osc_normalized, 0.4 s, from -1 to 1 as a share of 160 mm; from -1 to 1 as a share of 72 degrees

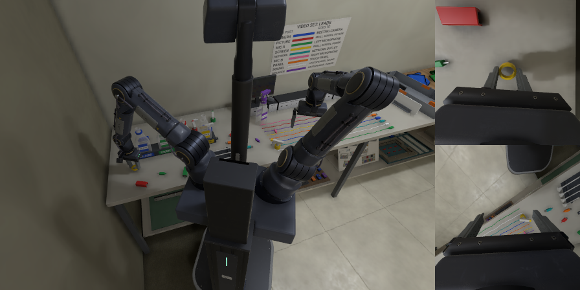R 332 -251 319, 0 0 -100, 0 100 0, 110. L 155 612 29, 0 0 -100, -1 100 0, 37. Base. Camera -536 -69 970, 70 20 -69, 24 -97 -3

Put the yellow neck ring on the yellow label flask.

[0.000, 0.000, 0.000, 0.000, 0.000, 0.000, -1.00, 0.190, -0.183, 0.539, -0.002, 0.003, 0.044, 0.49, 0.000, 0.000, 0.000]
